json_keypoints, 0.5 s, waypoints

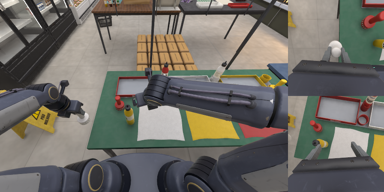R 357 -11 212, 46 14 -88, 29 -96 0, 100. L 338 327 139, 25 -2 -97, -6 -100 0, 31. Base. Head 0 52. Camera 46 0 648, 62 0 -79, 0 -100 0
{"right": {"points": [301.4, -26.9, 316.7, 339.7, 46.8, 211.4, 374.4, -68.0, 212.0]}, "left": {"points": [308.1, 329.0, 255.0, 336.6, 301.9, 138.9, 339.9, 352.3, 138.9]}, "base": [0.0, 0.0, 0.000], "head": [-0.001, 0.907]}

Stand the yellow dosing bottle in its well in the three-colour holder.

{"right": {"points": [260.9, 34.2, 297.9, 286.2, 113.8, 192.9, 339.2, 6.1, 192.7]}, "left": {"points": [307.9, 329.2, 255.1, 336.7, 304.9, 139.0, 339.6, 349.7, 139.0]}, "base": [0.0, 0.2, 0.000], "head": [-0.003, 0.907]}
